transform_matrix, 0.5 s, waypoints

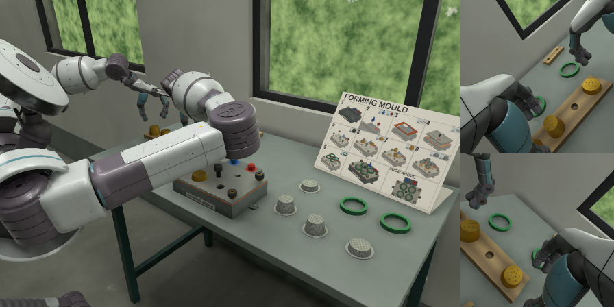R 745 163 969, -1 -1 -100, 91 41 -1, 59, tips 21 18 153, 34 98 154, 9 98 154. L 688 381 992, 0 -1 -100, -99 13 0, 58, tips 21 -19 153, 34 -97 154, 9 -97 154. Base. Camera 37 -964 1511, 56 70 -44, 78 -63 -3
right matrix: -0.411 0.912 -0.005 0.745 0.912 0.411 -0.011 0.163 -0.008 -0.009 -1.000 0.969; gripper: 0.059; thumb: 0.021 0.018 0.153; index: 0.034 0.098 0.154; middle: 0.009 0.098 0.154
left matrix: -0.134 -0.991 0.003 0.688 -0.991 0.134 -0.005 0.381 0.005 -0.004 -1.000 0.992; gripper: 0.058; thumb: 0.021 -0.019 0.153; index: 0.034 -0.097 0.154; middle: 0.009 -0.097 0.154
base: 0.000 0.000 0.000

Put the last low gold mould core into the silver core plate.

right matrix: -0.414 0.910 0.002 0.748 0.910 0.414 -0.003 0.192 -0.004 0.000 -1.000 0.953; thumb: 0.022 0.018 0.153
left matrix: -0.185 -0.983 0.008 0.703 -0.983 0.185 -0.002 0.455 0.001 -0.008 -1.000 0.967
